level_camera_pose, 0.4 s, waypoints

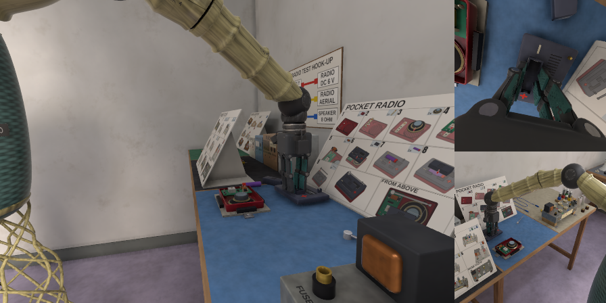R 183 198 632, 0 100 0, 97 0 25, 25. Camera 239, -1 15 99, 100 5 0
R546550408500600500597500525025

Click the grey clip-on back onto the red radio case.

R532541406500600500597500523001
